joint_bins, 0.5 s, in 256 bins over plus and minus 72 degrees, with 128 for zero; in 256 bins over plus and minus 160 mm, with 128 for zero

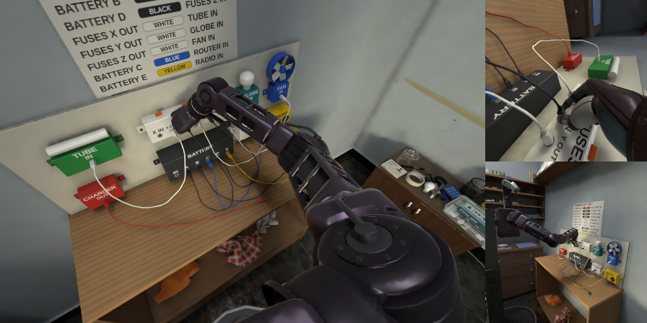R joints 49 37 -36 76 65 -64 -84, 637 -225 1027, 60 -23 -77, 11 97 -21, 1, tips 11 29 104, 14 48 106, 6 38 52, -9 37 47, -19 36 43. Torso joints 783. Base. Head -37 50. Camera 113 -50 1499, 51 -38 -77, -60 -80 0

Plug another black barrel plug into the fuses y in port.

128 128 128 127 128 128 127 22 125 110 134 126 146 135 128 128 128 128 128 128 128 128 128 128 128 128 128 128 128
